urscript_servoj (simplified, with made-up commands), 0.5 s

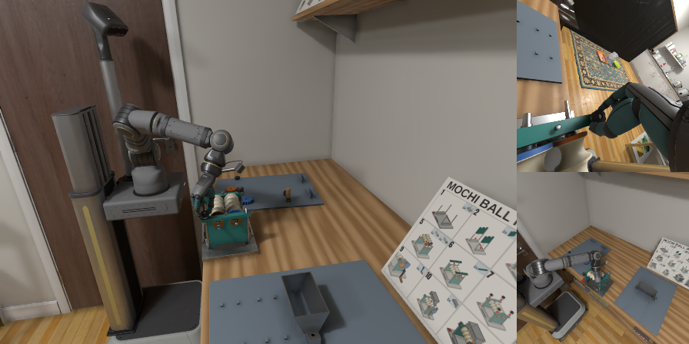R joints 90 47 66 88 104 -93 -58, 302 -403 961, 0 0 -100, -73 -68 1, 14, tips 12 21 104, 13 57 105, 5 38 52. Torso joints 521. Base. Camera 379 -1203 1391, 10 93 -37, 99 -13 -5
servoj([1.5747, 0.8215, 1.1501, 1.5350, 1.8094, -1.6301, -1.0123])
rq_move(211)
set_thumb([0.012, 0.021, 0.104])
set_index([0.013, 0.057, 0.105])
set_middle([0.005, 0.038, 0.052])
set_torso([0.521])
set_base([0.000, 0.000, 0.0000])

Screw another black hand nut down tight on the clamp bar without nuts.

servoj([1.5658, 0.8036, 1.1645, 1.5642, 1.8300, -1.6431, -0.9812])
rq_move(205)
set_thumb([0.012, 0.020, 0.104])
set_index([0.012, 0.058, 0.105])
set_middle([0.005, 0.037, 0.056])
